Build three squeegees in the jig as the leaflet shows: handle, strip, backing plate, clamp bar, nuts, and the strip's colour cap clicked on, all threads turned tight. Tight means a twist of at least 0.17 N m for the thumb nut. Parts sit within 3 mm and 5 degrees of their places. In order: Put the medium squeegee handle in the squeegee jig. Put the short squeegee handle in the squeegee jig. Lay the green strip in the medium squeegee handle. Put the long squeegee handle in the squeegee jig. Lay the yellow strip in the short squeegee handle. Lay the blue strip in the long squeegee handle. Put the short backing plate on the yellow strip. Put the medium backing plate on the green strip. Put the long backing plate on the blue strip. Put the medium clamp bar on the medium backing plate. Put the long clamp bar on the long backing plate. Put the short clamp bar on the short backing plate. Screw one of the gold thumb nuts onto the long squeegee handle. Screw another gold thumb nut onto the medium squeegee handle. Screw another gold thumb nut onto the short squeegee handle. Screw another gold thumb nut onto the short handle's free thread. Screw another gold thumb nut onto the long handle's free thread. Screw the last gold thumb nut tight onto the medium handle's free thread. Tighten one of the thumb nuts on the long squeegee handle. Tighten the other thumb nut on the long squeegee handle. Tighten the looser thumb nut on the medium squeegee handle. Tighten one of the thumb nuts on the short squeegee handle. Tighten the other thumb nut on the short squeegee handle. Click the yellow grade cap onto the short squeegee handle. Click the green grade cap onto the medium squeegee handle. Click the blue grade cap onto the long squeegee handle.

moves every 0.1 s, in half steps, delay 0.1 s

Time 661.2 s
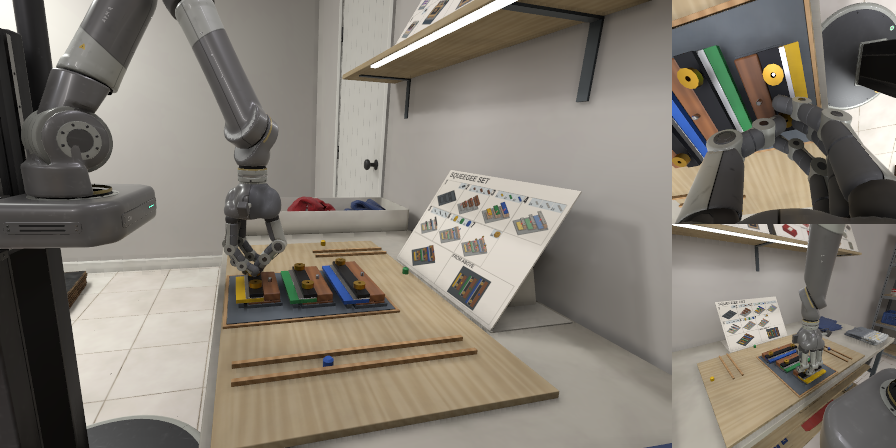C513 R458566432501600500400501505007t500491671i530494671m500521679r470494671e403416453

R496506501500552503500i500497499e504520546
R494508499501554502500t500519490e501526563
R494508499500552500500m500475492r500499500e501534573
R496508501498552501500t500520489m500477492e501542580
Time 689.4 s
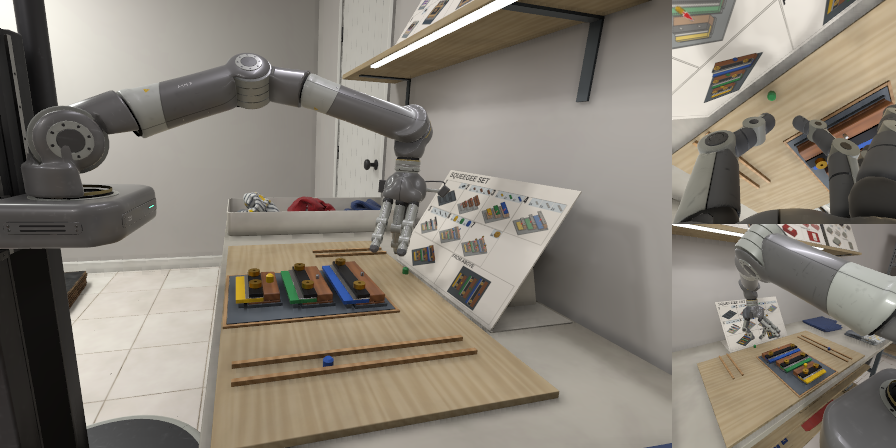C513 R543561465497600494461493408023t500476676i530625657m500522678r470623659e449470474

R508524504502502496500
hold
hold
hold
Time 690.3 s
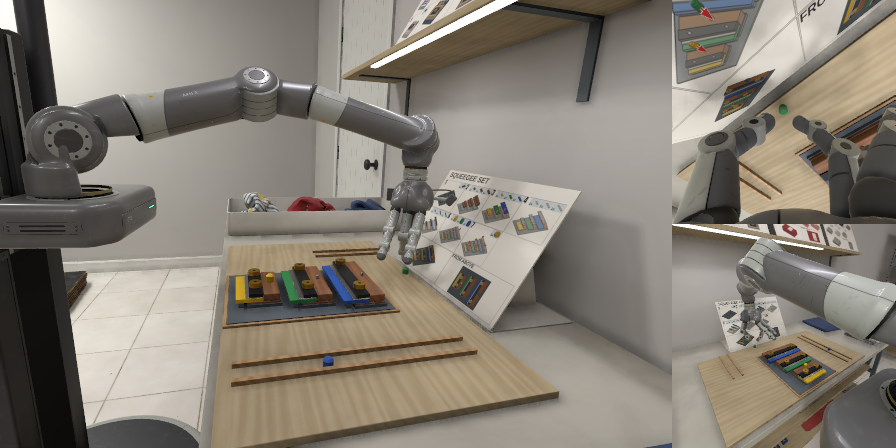C513 R546566467498600495458495410023t500476676i530625657m500522678r470623659e451476473

R499526498
R499534498
R499532498
R500524500
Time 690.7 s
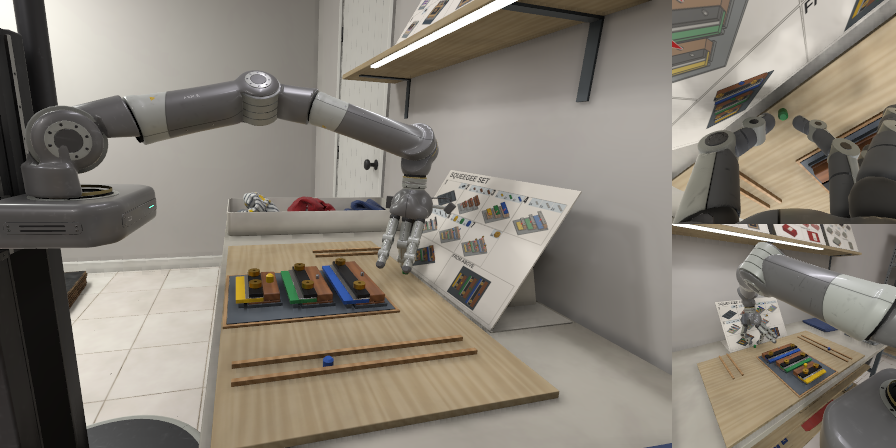C513 R546572467498600495458495410023t500476676i530625657m500522678r470623659e452478473

R500520500
R499512498
hold
hold
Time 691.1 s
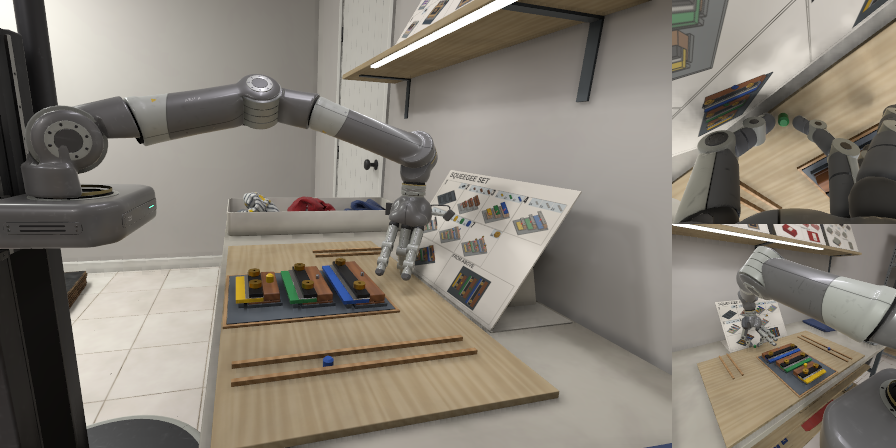C513 R546575467498600495458495410023t500476676i530625657m500522678r470623659e453480474

hold
Rt500504500m500495500r500502498
hold
Rt500504500m500495500
Rt500504500m500495500
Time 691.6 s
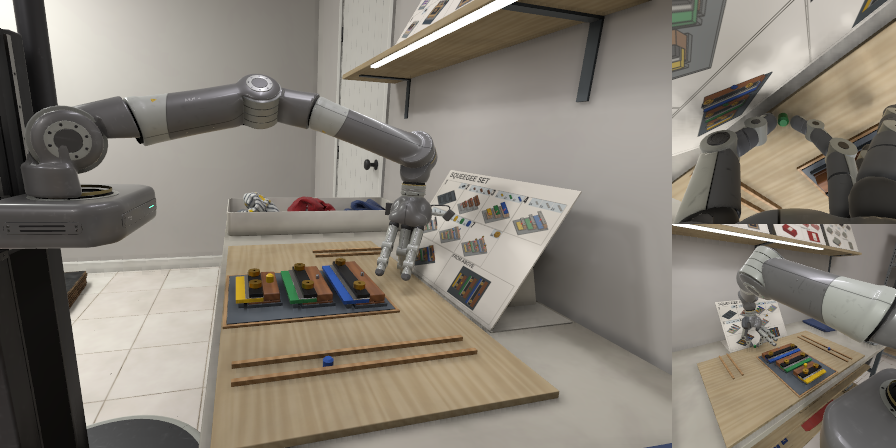C513 R546575467498600495458495410016t500479676i530625657m500518678r470622659e452479474

Rt500504500m500495500
Rt500501500m500499500
Rt500502499i500497502m500496498r500500499
Ri500495504r500498502
Rt500504499i500493506m500494498r500497502
Ri500493506r500498501
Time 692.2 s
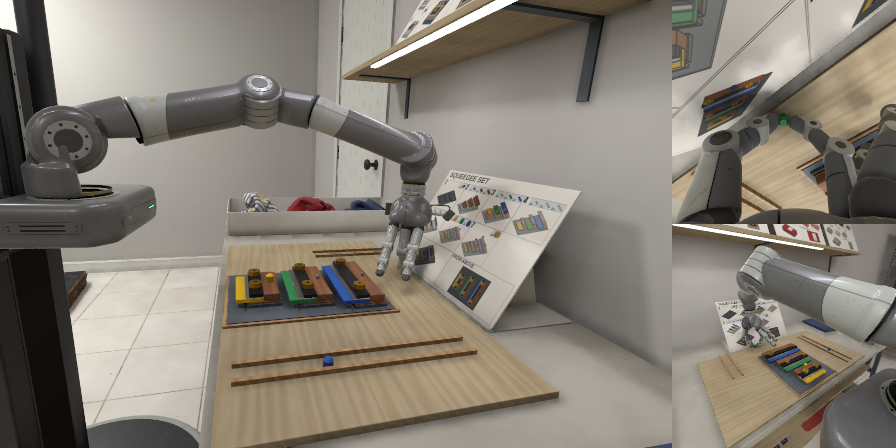C513 R546575467498600495458495410012t500480676i530622659m500516678r470619662e452479474

Ri500492506
Ri500495503r500502499
Ri500497502
Ri500498502
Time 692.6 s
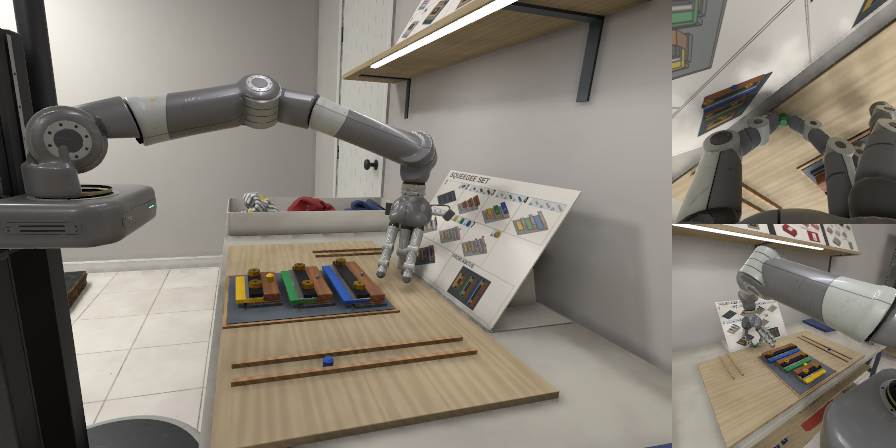C513 R546575467498600495458495410012t500481676i530613666m500516678r470613667e452479474

hold
R500496500r500499500
R500488500i500501499
R500470500i500502498r500498502
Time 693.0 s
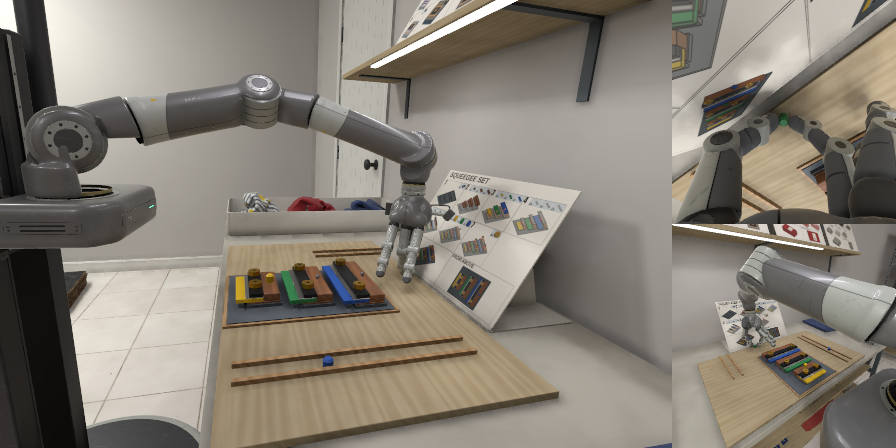C513 R546575467498600495458495410012t500481676i530612668m500516678r470616664e452479474

R500450500r500495503
R486442491500496500500i500499500e482462506
R462444475500486500500i500497502r500498501e466440515
R439460463500478500500r500499500e453422517
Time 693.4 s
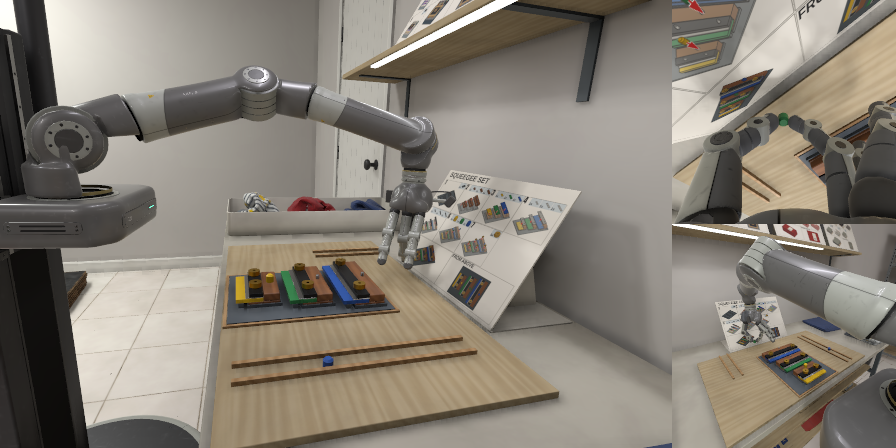C513 R545565466498600495459495409012t500481676i530613666m500516678r470611668e450474474

R424482454500472500500e448420513
R416498449500470503500e449428508
R414500449500470503500
R414500449498470501500
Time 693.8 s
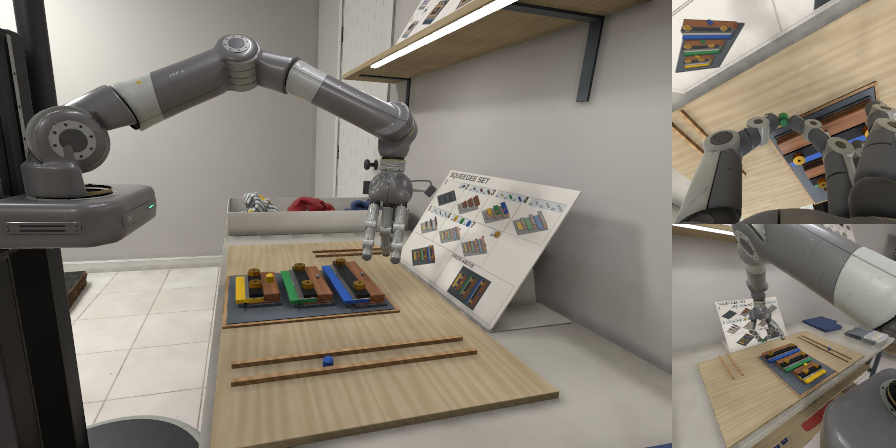C513 R529560456500600496478496403012t500481676i530610668m500516678r470610668e439456477

R414500449498468501500
R416500449498468501500
R415500448498470501500
R418498448498470501500
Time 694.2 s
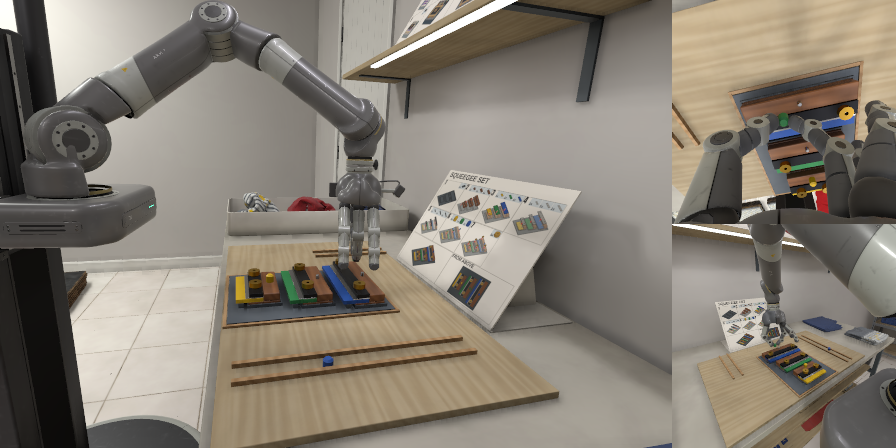C513 R510560445501600496502495400012t500481676i530610668m500516678r470610668e428441473

R420498451500470503500
R436506463500478503500
R464518477498488501500
R486520491498494501500
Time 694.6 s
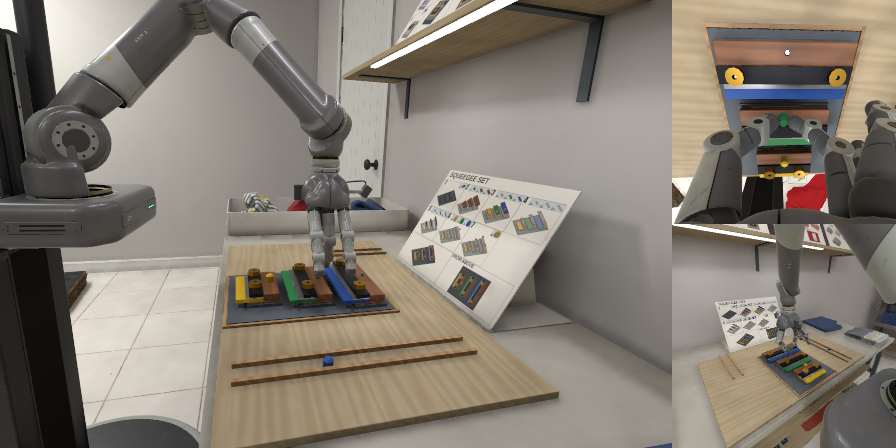C513 R493561434502600496523496403012t500481676i530610668m500516678r470610668e420430465

hold
hold
hold
hold
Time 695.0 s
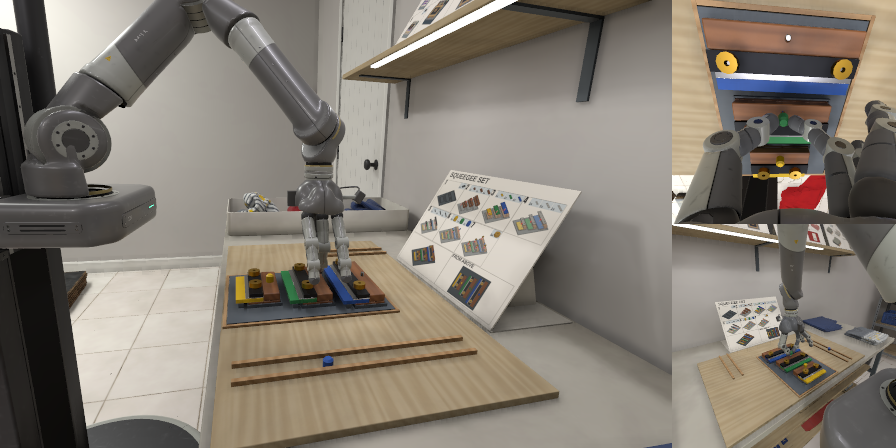C513 R491563433502600495526495404012t500481676i530610668m500516678r470610668e421430464

R500500500
hold
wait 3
R500504500
R500508500500502500500
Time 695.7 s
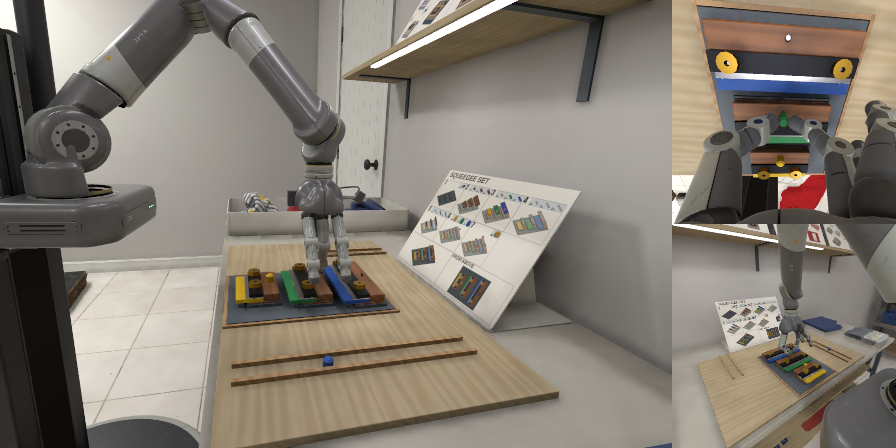C513 R491563433501600495526495404012t500481676i530610668m500516678r470610668e421430464

R500508500
R500508500
R499510498
R500510500
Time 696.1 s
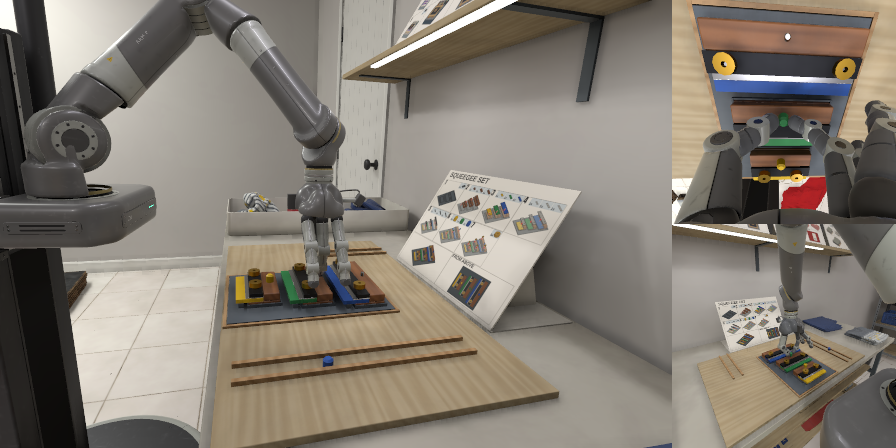C513 R491565433501600495525495403012t500481676i530610668m500516678r470610668e422431465

R500506500
hold
hold
R500500500
Rt500503499m500496499
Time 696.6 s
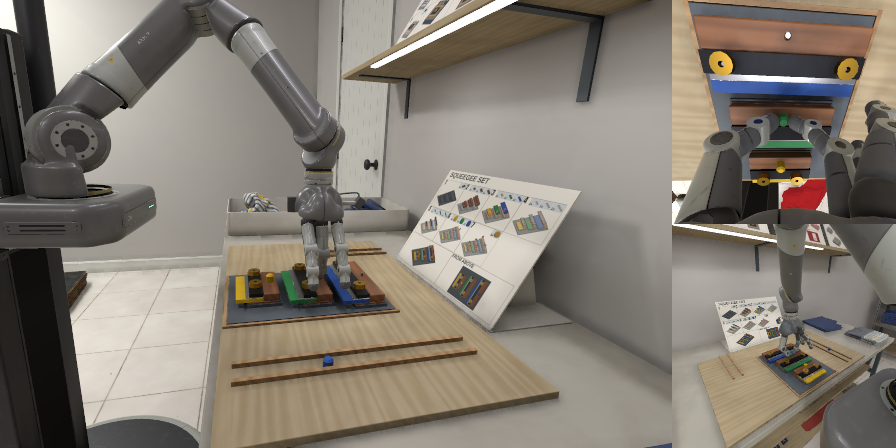C513 R491566433501600495525495403012t500481676i530610668m500516678r470610668e423431465

Rt500501500m500499500
Rt500499500m500501500
Rt500498500m500502500
Rt500496500m500503500
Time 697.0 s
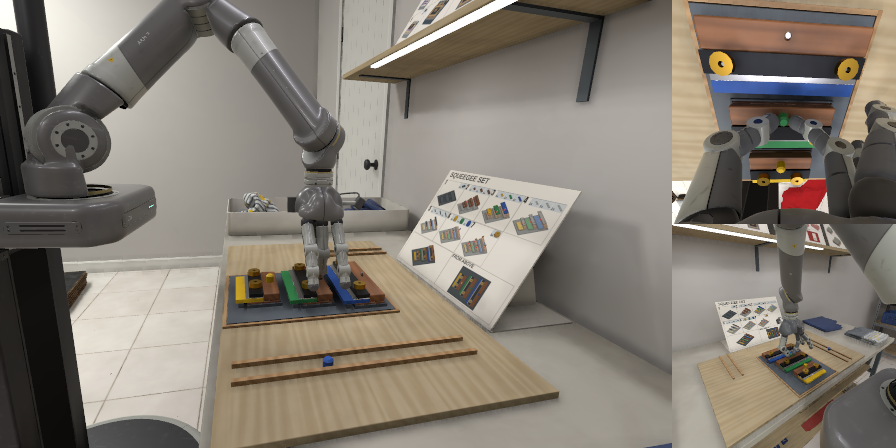C513 R491567433501600495525495403013t500480676i530610668m500517679r470610668e423431465

Rt500497500
Rt500499500i500504497r500504497
Ri500509493r500509494
R500498500i500511492r500511492
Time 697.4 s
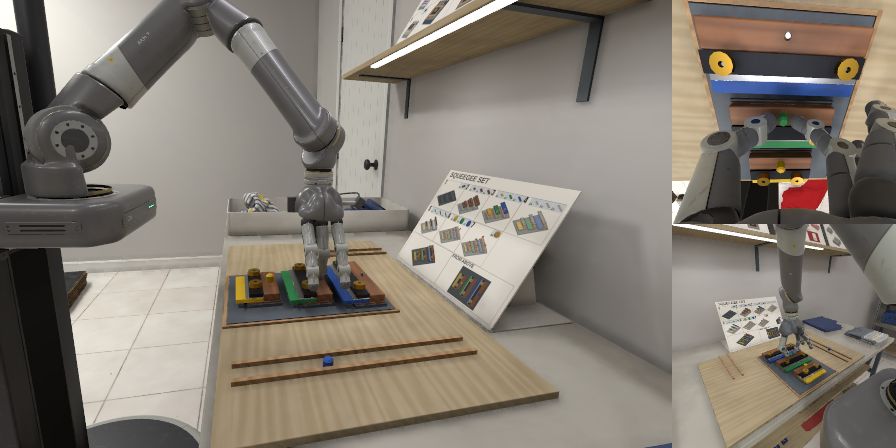C513 R491566433501600495525495403019t500477676i530611668m500520679r470610667e423431465

R500490500i500510493r500510493
R500482500503500500500i500506495
R500482497507500503500i500503497r500504497
R502488496510500503500i500503497
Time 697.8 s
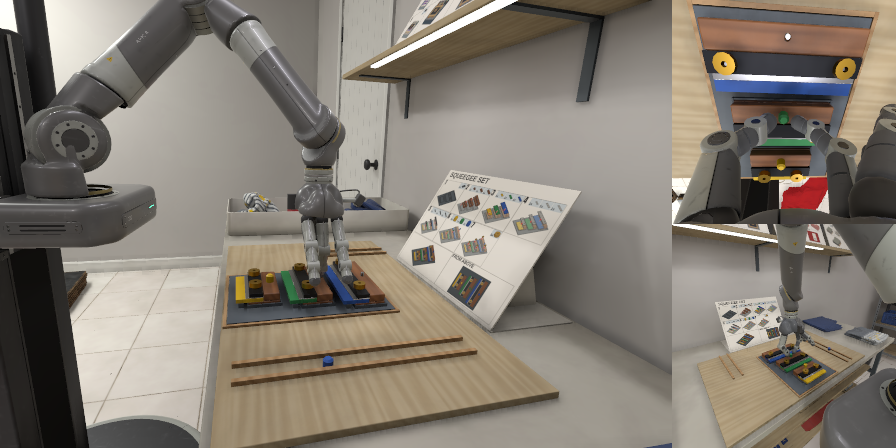C513 R491564433501600496525496403019t500478676i530623659m500520679r470623658e422430464

R502494499i500503497
hold
Ri500503497
Ri500503497
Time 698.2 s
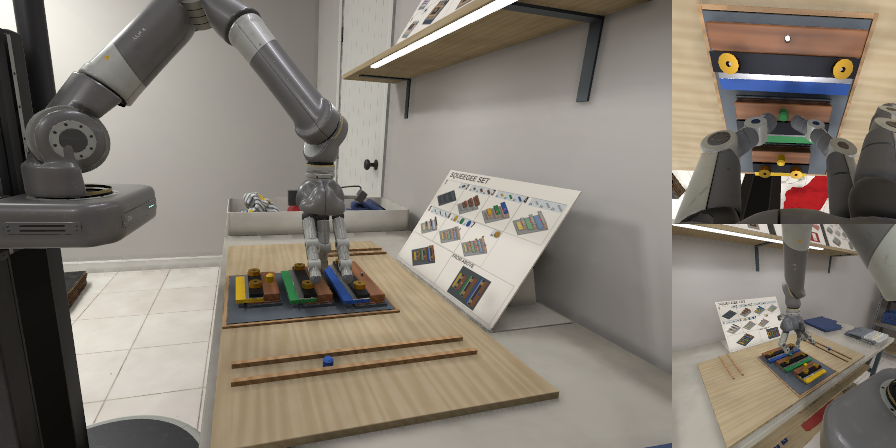C513 R492563433500600500525500403019t500478676i530620661m500520679r470625657e422429461

hold
Ri500503497
Rt500506500i500506495m500493500
hold
Rt500506500m500493499
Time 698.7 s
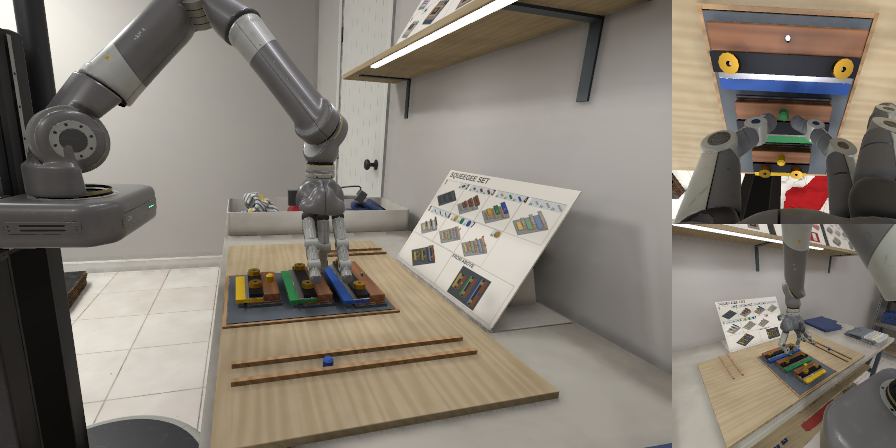C513 R492563433500600500525500403017t500479676i530619662m500519679r470625657e422429461

Rt500506500m500493499
Rt500506500m500494500
Rt500506500m500495500
R500504500t500501499m500499499
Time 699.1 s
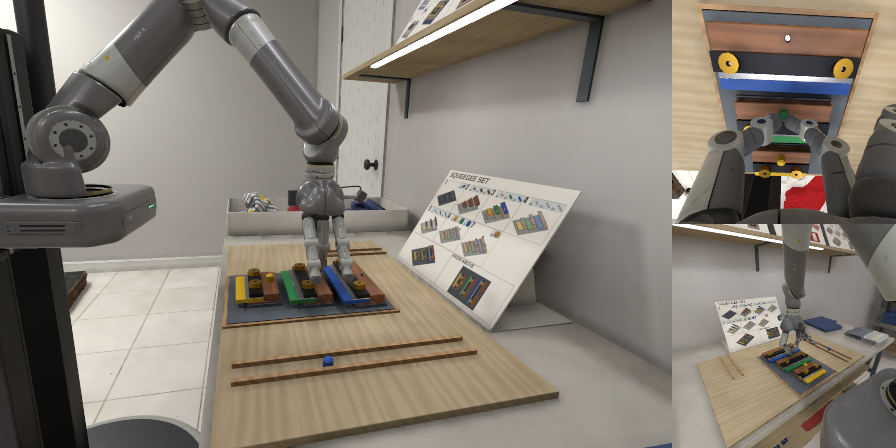C513 R492563433500600500525500403001t500486676i530624658m500510678r470625657e422429461

R500510500t500509496i500499501m500486494r500497502
R500514500t500519491i500496503m500471484r500494505
R500516500t500523488i500490508m500466480r500493506
R498518501t500520490m500468482r500492506
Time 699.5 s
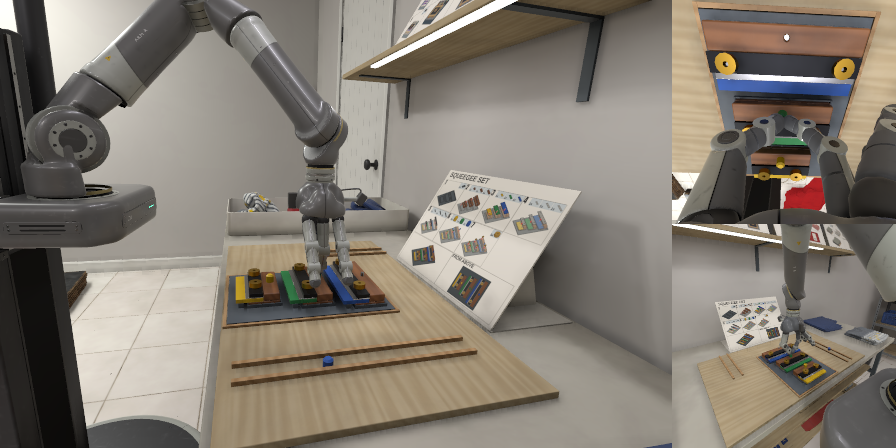C513 R492564432500600500525500403000t500490675i530623659m500508678r470622659e423430461

R497526500i500492506m500467481r500492506
R496530501t500520490i500492505m500466480r500492506
R496536501t500520490i500493505m500465479r500492505
R496538501t500521489i500493504m500464478r500493505
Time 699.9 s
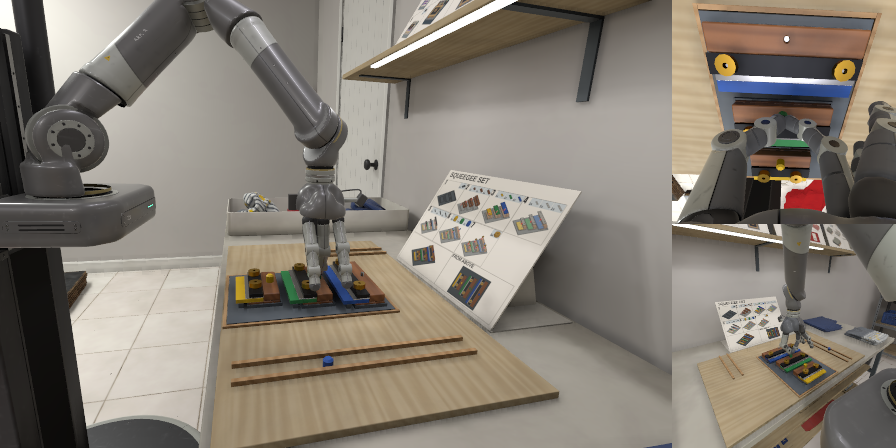C513 R492565433501600501525501403000t500491674i530612667m500508678r470612667e424430461

Rt500521489i500494504m500463477r500495503
Rt500522489i500496502m500462477r500495503
Ri500496502m500461476r500497501
Rt500523488m500460475r500497501
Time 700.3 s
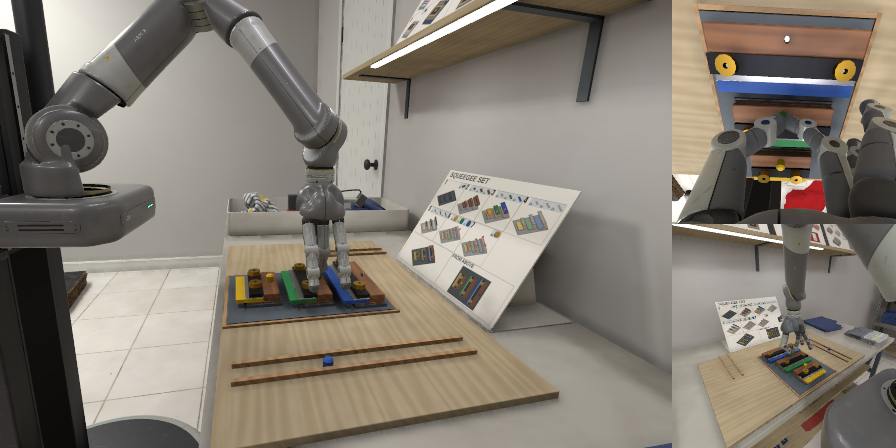C513 R492565433501600501525501403000t500491674i530604672m500509678r470604672e424430461

R496532501t500524487i500496502m500459474r500497502
R496522501m500458473r500496502
R496512501t500525486i500497501m500457472
R496500501t500526486i500497501m500457471r500497501
R496496501m500456470r500498501
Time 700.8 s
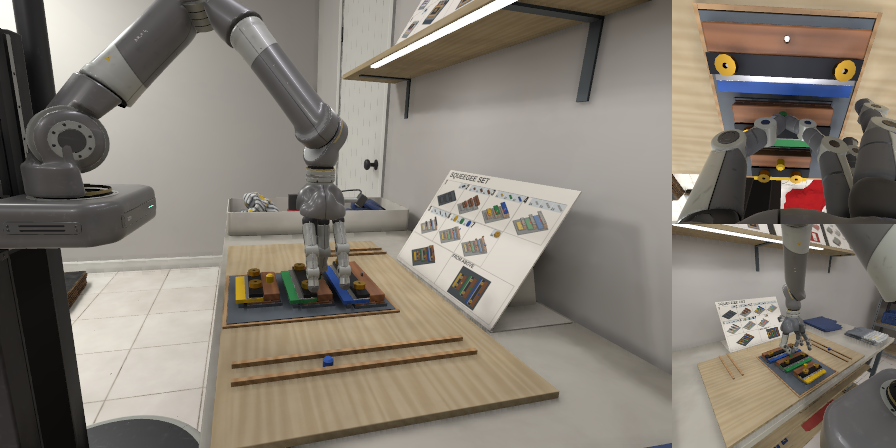C513 R492565433500600501525501403000t500491674i530599674m500508678r470599674e424430461

Rt500527484i500498501m500455469r500498501
Rt500528484m500455468r500498501
Rt500528483i500498501m500454467r500498501
Ri500498501r500498501
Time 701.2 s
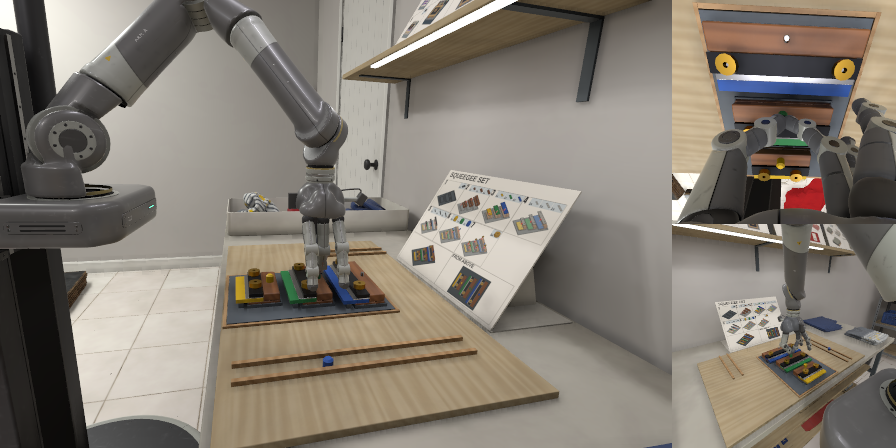C513 R492564433500600500525500403000t500491674i530596675m500508678r470596676e423430461

Rt500525486i500502499m500458472r500501499
Rt500510494i500513493m500478487r500513493
Rt500492500i500522487m500503498r500521488
Rt500486502i500520487m500513501r500522486
Ri500515489m500513501r500516489
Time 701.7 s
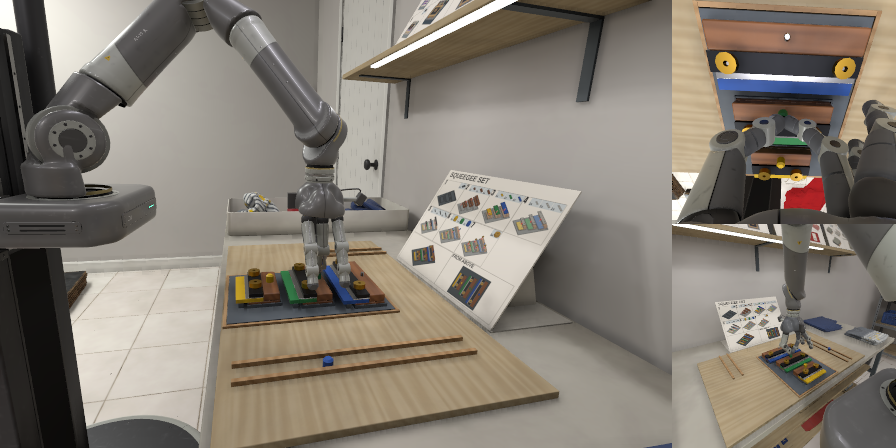C513 R491564433500600500525500403000t500488674i530612667m500509677r470611667e423430461

Ri500510492r500510492
hold
Rt500498500r500502498
hold
hold
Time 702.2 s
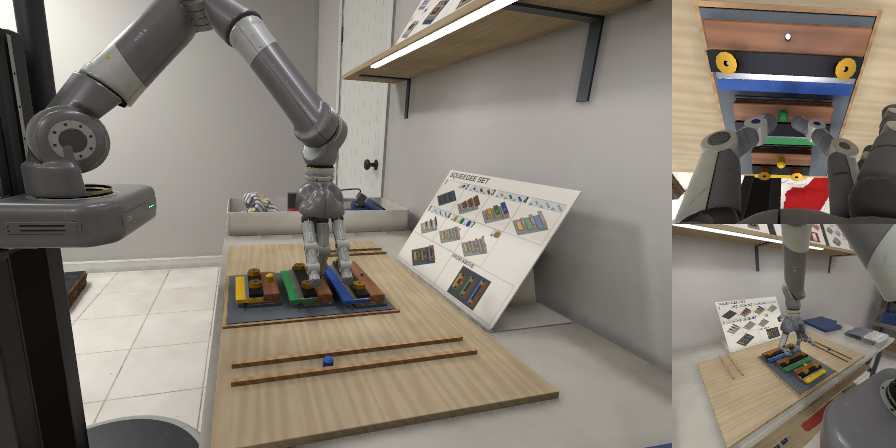C513 R491564433500600500525500403019t500478676i530624657m500520678r470624658e423430461

R500502500494500499500r500502498e497506517
R501506502492500499500r500503497e493510525
R500512503493500497500
R500516500
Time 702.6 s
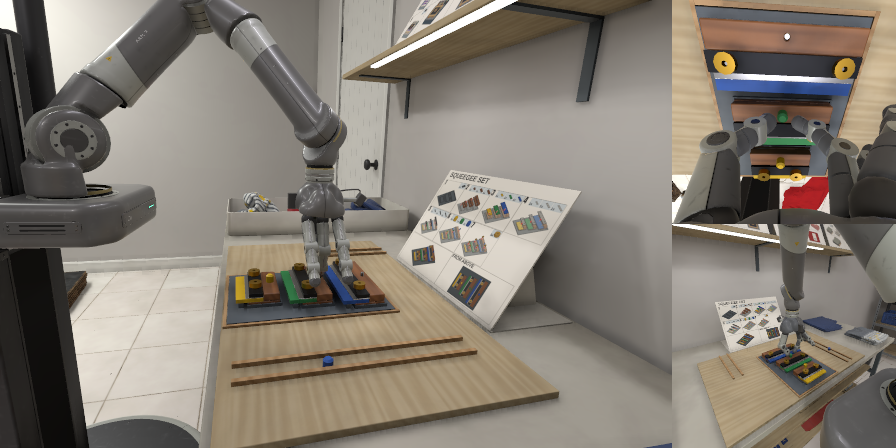C513 R492565433501600497525497403020t500477676i530624657m500521678r470622659e422431464

R500510500
R500504500
hold
hold
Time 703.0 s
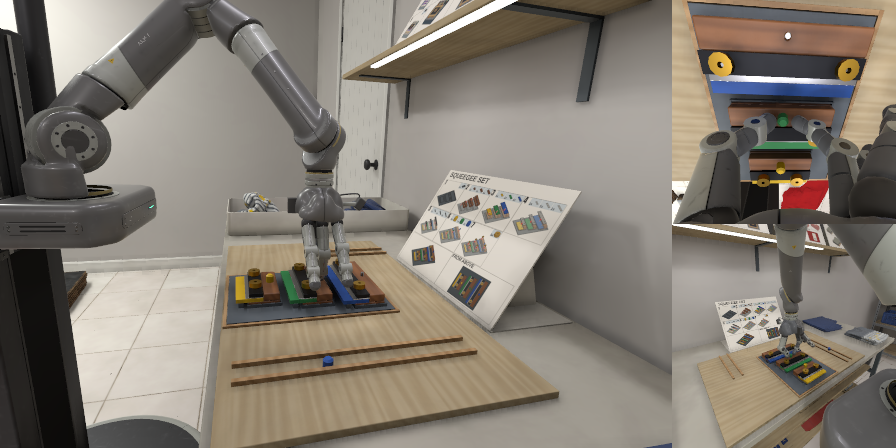C513 R492567433501600496525495403020t500477676i530624657m500521678r470622659e423432465

Rt500504500m500496500r500503498
Rt500505500m500495500
Rt500505500
Rt500500499m500495500
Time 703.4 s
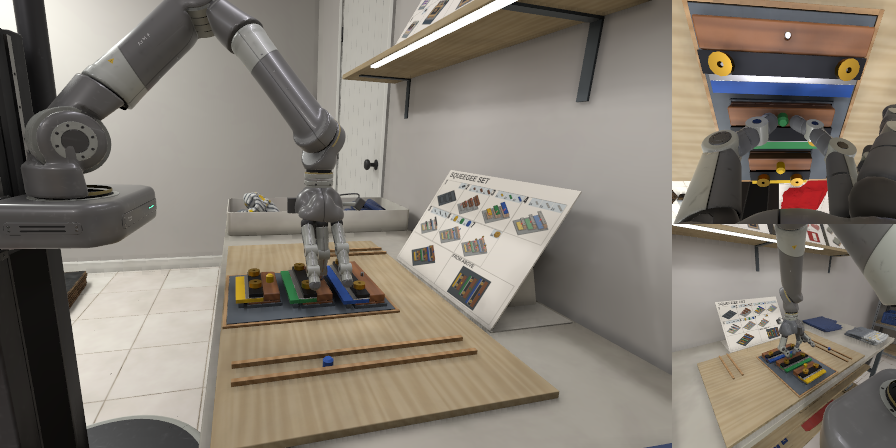C513 R491567433501600496525496403014t500480676i530624657m500517678r470624658e423432465

Rt500499500m500495500
Rt500504499i500499501m500496499r500499501
Ri500494505m500497498r500494505
Rt500506498i500493506m500497498r500493506
Ri500492506m500496498r500492506
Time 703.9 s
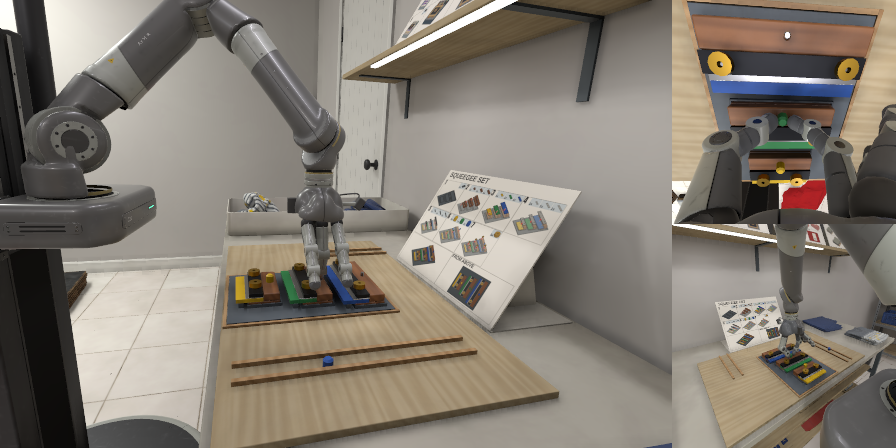C513 R491567433501600496525496403012t500480676i530623658m500515678r470623658e423432465

Rt500505499i500492506r500493506
Rt500504499r500493505
hold
R500498500i500497502r500498501
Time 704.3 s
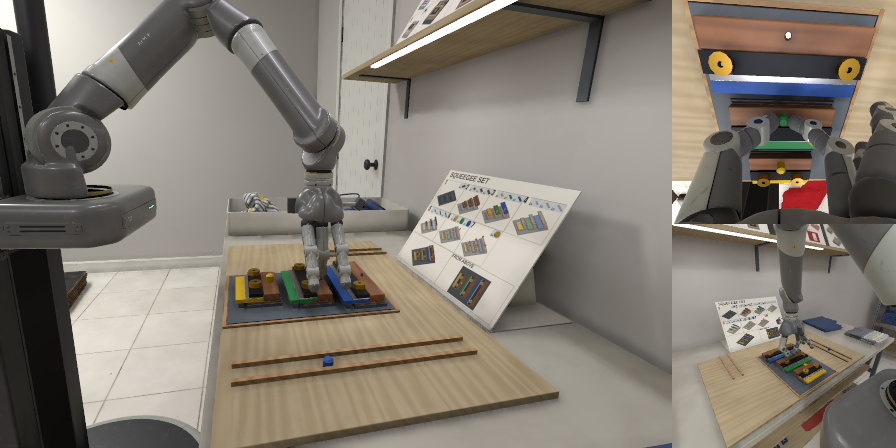C513 R491567433501600496525496403012t500481676i530613666m500516678r470614666e423432465

R500496500r500499501
R500494500
hold
hold
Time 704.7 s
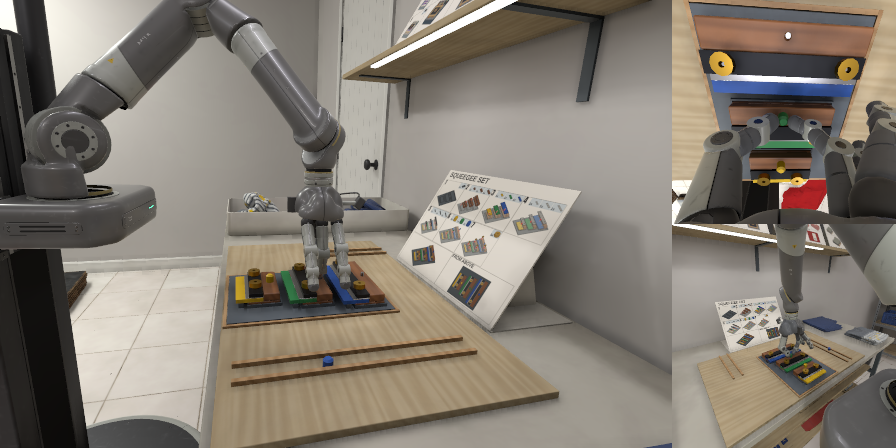C513 R491566433501600496525496403011t500481676i530611668m500515678r470611667e422432465

R500500500
Rr500500499
hold
hold
Rt500501500m500499500r500501500
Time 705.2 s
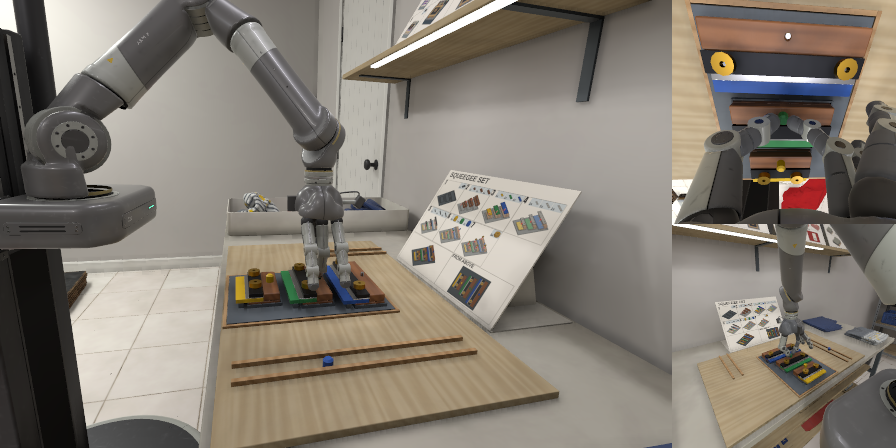C513 R491566433501600496525496403009t500482676i530611668m500514677r470610668e422431465

Rt500499500m500501500r500500501
Rt500498500m500502500
Rt500497500m500503500
Rt500496500m500504500
